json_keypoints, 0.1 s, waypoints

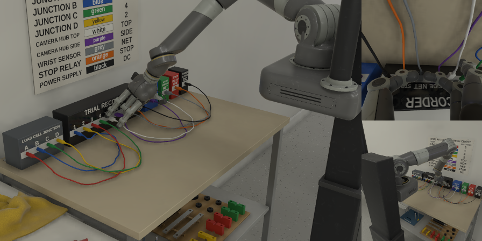R 740 35 54, 50 9 -86, -7 100 6, 9, tips 0 -18 158, 30 96 175, 0 14 161, -30 96 176. Base. Camera -388 1323 761, 52 -76 -40, -82 -58 3
{"arm": {"points": [680.3, 24.5, 157.4, 740.9, 20.4, 52.9, 738.8, 49.4, 54.5], "thumb": [0.0, -18.5, 158.2], "index": [30.3, 96.5, 175.3], "middle": [0.0, 13.9, 160.5], "ring": [-30.3, 95.9, 175.7]}, "base": [0.0, 0.0, 0.000]}

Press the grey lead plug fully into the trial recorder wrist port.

{"arm": {"points": [694.6, 23.9, 156.3, 754.8, 26.2, 52.1, 753.0, 46.0, 53.4], "thumb": [0.0, -1.6, 148.3], "index": [30.3, 94.5, 176.3], "middle": [0.0, -11.3, 143.6], "ring": [-30.3, 94.5, 175.7]}, "base": [0.1, 0.0, 0.000]}
